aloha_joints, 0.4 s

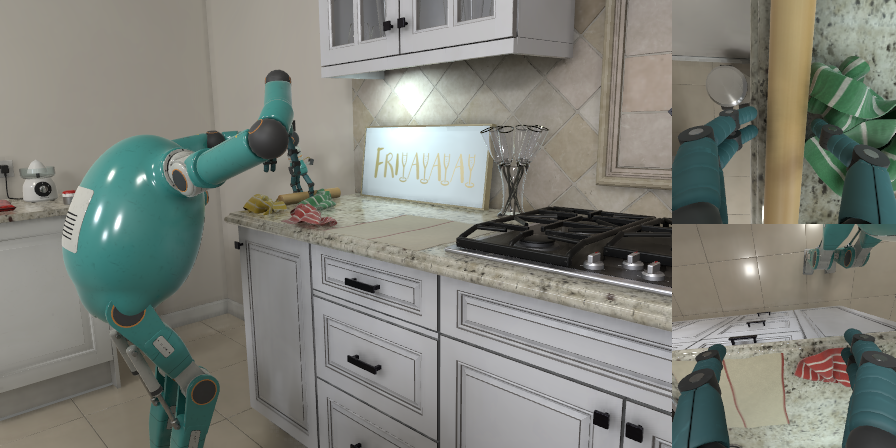R joints 37 104 30 125 -50 115 147, 280 -339 1114, 0 0 -100, 0 100 0, 126, tips 0 -75 146, 12 74 147, -12 74 147. L joints 113 47 -83 56 -88 77 -53, 706 186 947, 26 0 -96, 3 -100 1, 59, tips 0 39 146, 12 -37 147, -12 -37 147. Torso joints 421. Base. Camera -534 -1662 1242, 59 78 -19, 79 -61 -3
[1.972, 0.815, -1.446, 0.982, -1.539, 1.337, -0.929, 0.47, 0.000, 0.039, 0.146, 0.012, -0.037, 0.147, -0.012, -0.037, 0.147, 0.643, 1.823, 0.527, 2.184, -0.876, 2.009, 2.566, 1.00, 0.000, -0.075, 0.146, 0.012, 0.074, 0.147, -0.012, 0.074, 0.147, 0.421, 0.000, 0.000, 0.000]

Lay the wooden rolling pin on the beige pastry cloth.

[1.972, 0.816, -1.446, 0.982, -1.539, 1.337, -0.930, 0.20, 0.000, 0.016, 0.141, 0.012, -0.019, 0.144, -0.012, -0.019, 0.144, 0.643, 1.824, 0.526, 2.184, -0.876, 2.008, 2.565, 1.00, 0.000, -0.075, 0.146, 0.012, 0.074, 0.147, -0.012, 0.074, 0.147, 0.421, 0.000, 0.000, 0.000]
